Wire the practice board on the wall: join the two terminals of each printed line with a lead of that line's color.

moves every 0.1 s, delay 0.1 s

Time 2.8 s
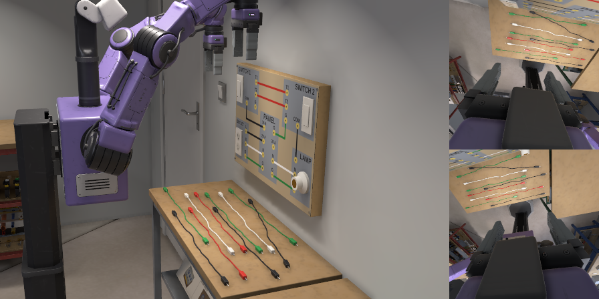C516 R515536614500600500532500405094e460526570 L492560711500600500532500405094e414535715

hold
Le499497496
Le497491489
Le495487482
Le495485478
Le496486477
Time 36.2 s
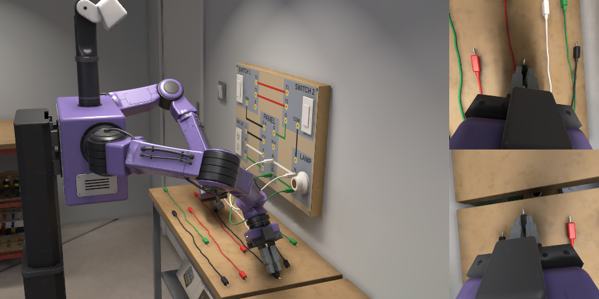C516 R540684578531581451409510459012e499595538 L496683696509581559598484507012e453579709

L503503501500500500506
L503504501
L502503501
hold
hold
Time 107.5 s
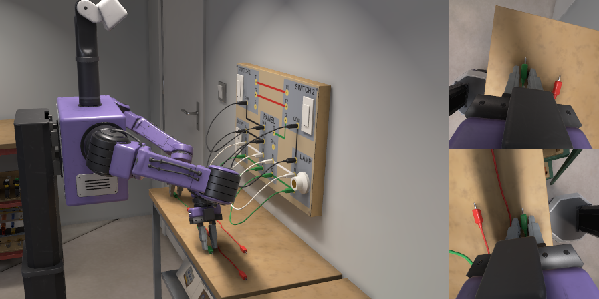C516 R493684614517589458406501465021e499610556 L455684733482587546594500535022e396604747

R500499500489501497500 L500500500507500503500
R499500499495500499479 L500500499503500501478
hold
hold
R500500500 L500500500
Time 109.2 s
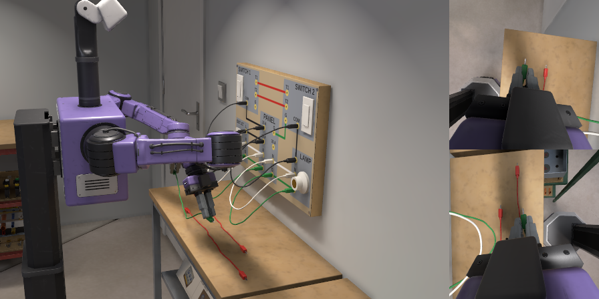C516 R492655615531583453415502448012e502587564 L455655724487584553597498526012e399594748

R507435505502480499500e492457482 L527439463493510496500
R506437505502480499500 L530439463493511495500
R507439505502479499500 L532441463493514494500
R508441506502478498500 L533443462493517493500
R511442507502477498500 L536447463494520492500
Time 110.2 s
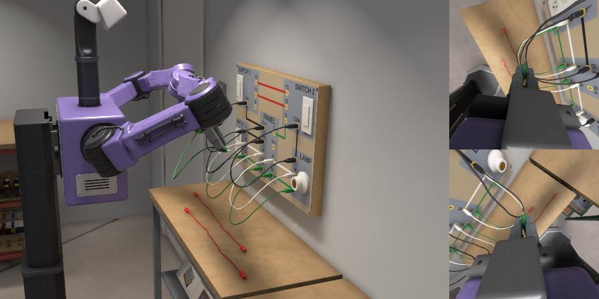C516 R502602622554584490467510406012e492557546 L484607692528590534595480475012e421576740

R537476527503477498500 L551490471503531491500
R539480529503477498500 L553494470504531492500e525514488
R542485530503477498500 L555497470505532492500e525516487
R544488531503477498500 L558501470505532493500
R546492533503477499500 L559503471505530493500
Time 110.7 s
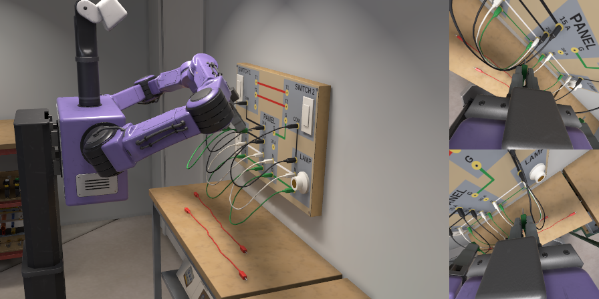C516 R518591634555582513502514401012e493561544 L506602678552584519570472434012e431579734

R546494533503478499500 L559505474505528494500
R543496530503482499500 L554505482505523496500
R539498524503487499500e508515516 L546505491504517498500
R529499517502493499500 L533504499
R519501510 L521503503501504499500
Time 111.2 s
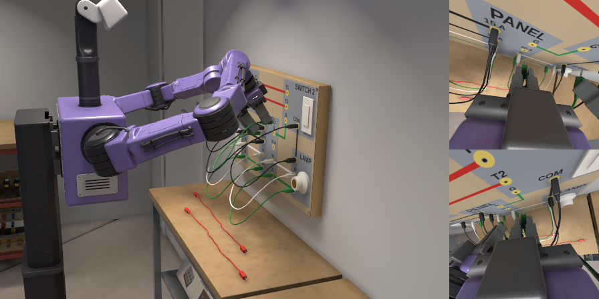C516 R538588647549581532532517407012e497567550 L530603668561579502537474411012e442583726

R509500505 L511501504
hold
hold
hold
hold
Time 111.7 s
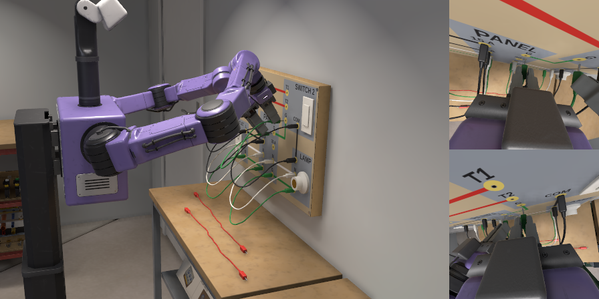C516 R543588649549580534534518408012e498568552 L536604668562579501533474409012e444584724

hold
R501500502499500500500 L501500502
R503500504 L503499503
R506500505 L506499504500500499500
R508500505 L508500504
R510501504500500499500 L510501504e502505498
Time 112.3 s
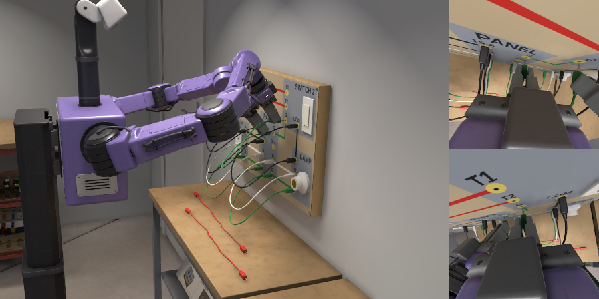C516 R544588650549581533534517408012e498568554 L537604669562579501533474409012e444584724

R511502503 L511502505e504505496
R515503504 L515503507500499499500
R521505506501500499500 L520505509
R524506507501500498500 L522506510501499498500
R526507507 L526507512
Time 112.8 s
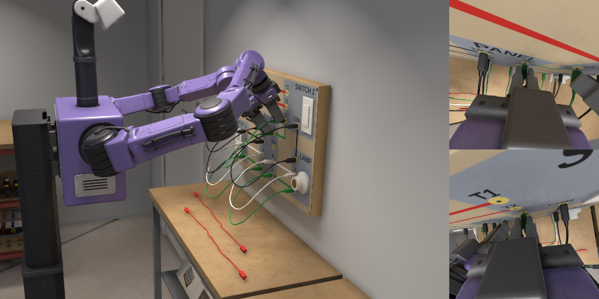C516 R547588651549581533534517408012e498569557 L540604670562579500533474409012e445585722

R526508507 L525508511
hold
hold
hold
R515505504 L515505507
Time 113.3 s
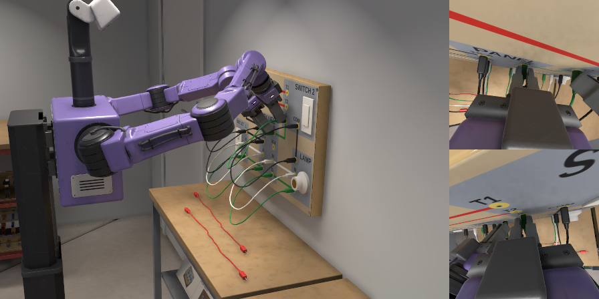C516 R548588651549580534535517408012e498569558 L541604670561579500533474409012e446585721

R508503502500501499500 L508503504500499498500
R503502501500500500500 L503502502500500499500
R500501500500500500512 L500501500500500500512
R499500500 L499501500
hold
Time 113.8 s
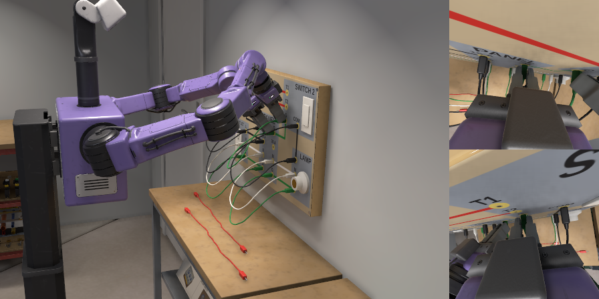C516 R548588651549581533535517408012e498568556 L541603670561579500533474409014e445584722

hold
R497498499 L497498499
R494496497 L494495498
R490493494 L488492498
R484487484500502500500 L476490498500498500500e491495509
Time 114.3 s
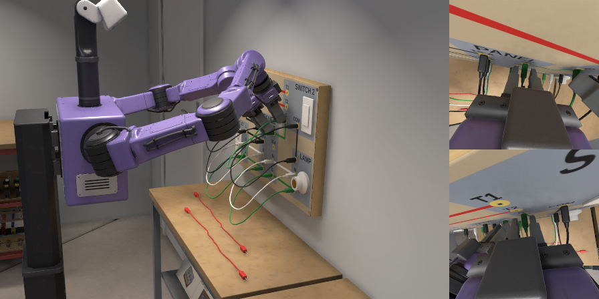C516 R547588651549580534535517408024e498568556 L540603670562579500533474409024e445584723

R478483471500505500503 L463490498500496501500e486495514
R475483454499509500500 L450496499499491503500e483497517
R476488441499513501500e489494455 L442504500497486505500e481496517
R480498432499516501500 L439516500495481507500
R484509429499518501503 L438525500494478509500
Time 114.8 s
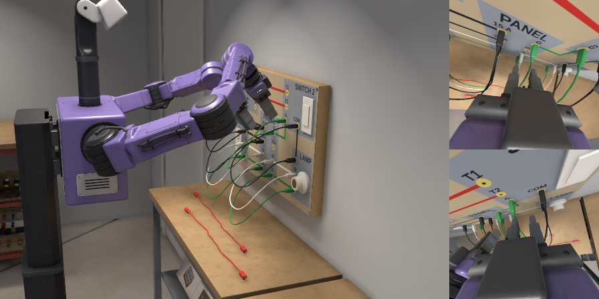C516 R538582637552580529527517405024e495564543 L523601670560580505542474413024e439582729

R487524433499519501500 L440532500493476511500
R487537439499520501500 L442536501494474513500
R488551448499519501500 L447539503494473514500
R489560456498519501500e490525470 L452541506496473514500e498511505
R491567464498518501500 L458544509497474513500
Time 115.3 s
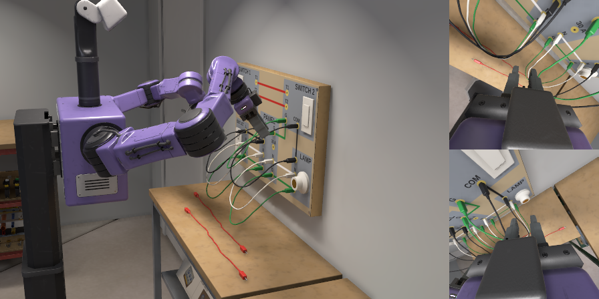C516 R532593609558580513499517401027e487569522 L498614671543589516573476436024e433582733

R491569469499518501500 L463545512499474512500
R491570472499518501500 L467546514501475511500
R490570472499518501500 L470546515503475510500
R488570473499519501500 L473547516505476509500
R487570473499520501500e502524498 L476548517507476508500
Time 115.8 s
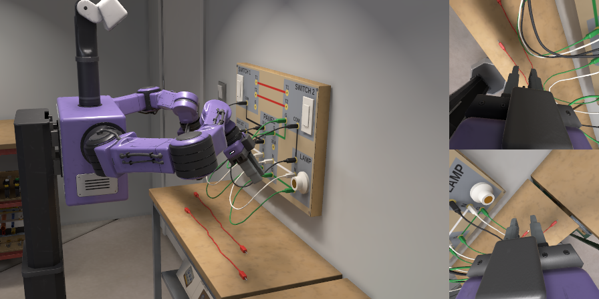C516 R528623595558581496472515405027e485580514 L481634676519594527595490470024e432589735

R486570473499523501500e505524502 L481549519509477506500
R484569473499525500500e507524505 L484549520511477504500
R482566473499528500500 L488548521512477502500
R481562474499529500500 L490547521512476501500e507522492
R483556478499530501500 L492545519512477500500e507522492
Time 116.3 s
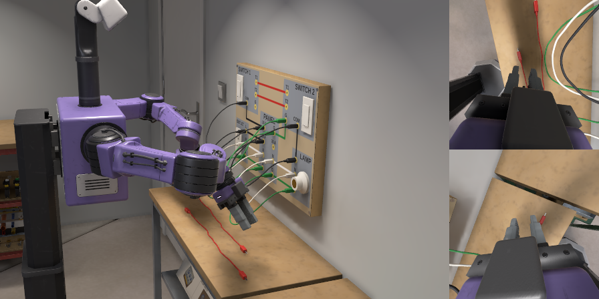C516 R521654583552581475440514421027e487590515 L473655684498590543600499506024e433596734

R485550483499530501500 L494542518511479499500e505524492
R492539490499526501500 L496536515509483499500
R498528495499521500500 L498531511507487498500
R503516499500513500500 L499522507504492499500
R504507501 L499514503502496499500
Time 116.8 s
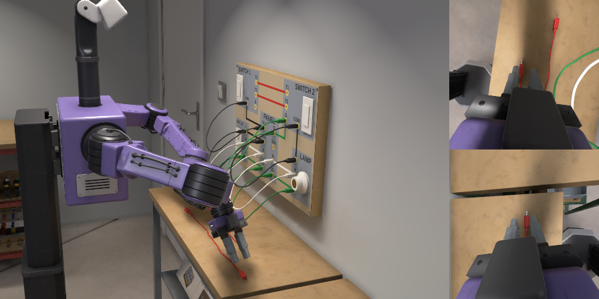C516 R516675576536581454413512452027e492599523 L471673692484583554593495535024e435606731

R504502501 L500507501
R501500501500500500500
hold
hold
hold
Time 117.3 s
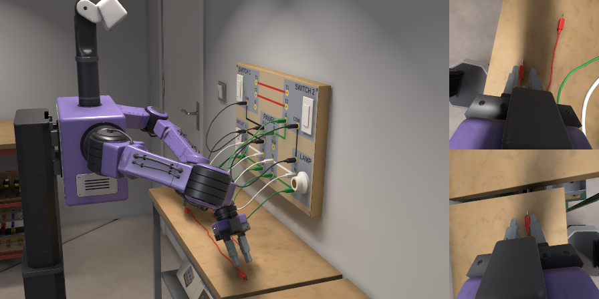C516 R517677576534581452410512457027e493600525 L470677693483582555592494538024e436608730

R500507500 L499506499
R499514499 L498512499500499500500
R499518499 L498517499
R499517500 L499516499
R500512500 L500512499
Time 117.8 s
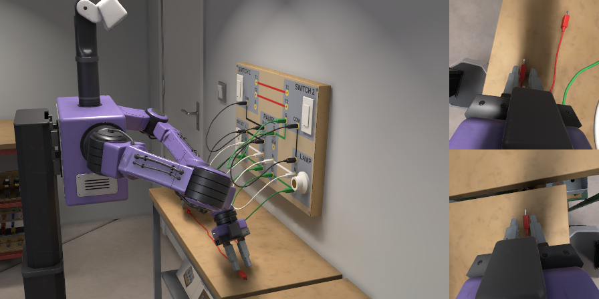C516 R517681576534581452410512457027e493602526 L470681693482582555592494539024e435610729

R500508500 L499508499
L500503500
hold
hold
R500500500500499501473 L500500500500500500476
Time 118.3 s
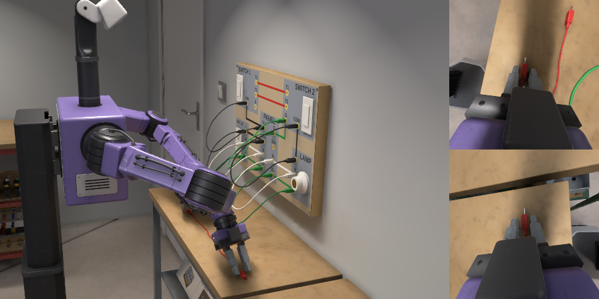C516 R517684576534581452410512457027e493604526 L470684692482582555592494539024e435612728

hold
hold
hold
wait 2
R499495500 L500494500
R497488499e498497495 L500486500
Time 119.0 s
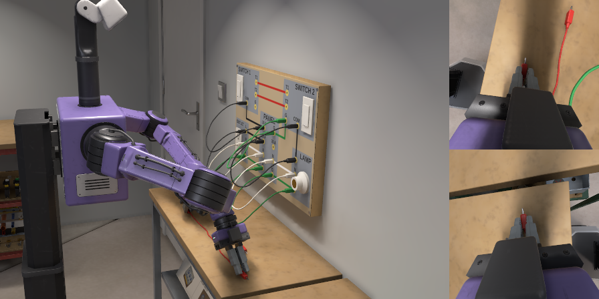C516 R517684576534581453411511456012e493603526 L470684692482582555592494539012e435612728

R494476498 L499471500500501500500
R491465496500498500500 L498458499500503500500
R488452496499495500500 L496445498500507501500
R486443497499493500500 L494438497501510501500
R488435502499493500500e496477491 L494434497503513502500e503443502
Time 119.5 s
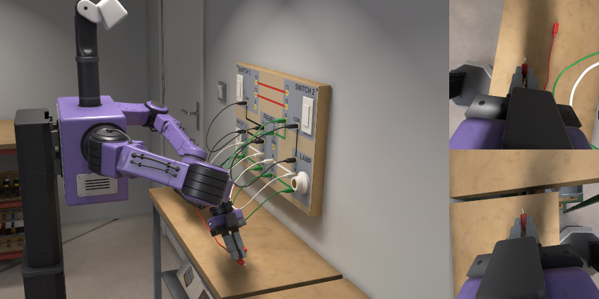C516 R514670575535582454413511453012e491598522 L469668692485582555594494534012e436603731

R492430509499493500500e497467495 L495435499506515503500e503436497
R497429516499494500500 L498438501508515504500e504431488
R499428522499494500500 L501442503510514505500e501434485
R499429527499494500500 L503445505511513505500e498437480
R497430531499494500500 L506447505512513505500e495442478
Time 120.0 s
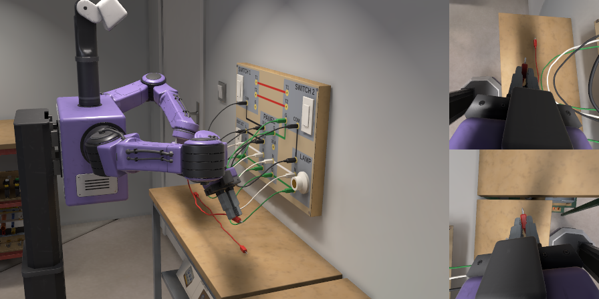C516 R511639581540581457418511444012e490583520 L468640692495576565599496512012e437576729

R496431534499491501500e500452526 L509448505511514506500
R495433536498487501500 L513448505510514506500
R497435537498482501500 L518446505508516507500
R500439537498478500500 L522443505506518507500
R505444537498474501500 L525441505503520507500
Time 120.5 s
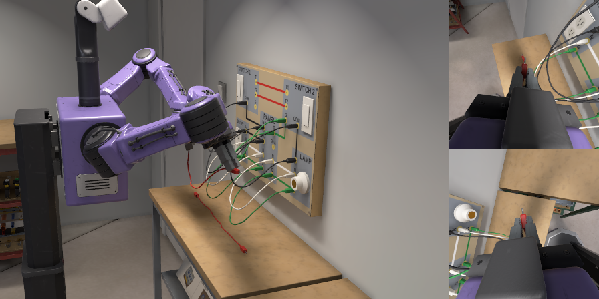C516 R510609596547581464430509429012e490563531 L474617694505565576599505489012e432553721

R509449537498471501500 L527440506500522507500
R514454539498468501500 L528442506498524507500
R517459542498467501500 L530444507495527507500e471493513
R520464546498467501500 L533450508493529506500e476504519
R524468549498468501500 L536457510491531505500
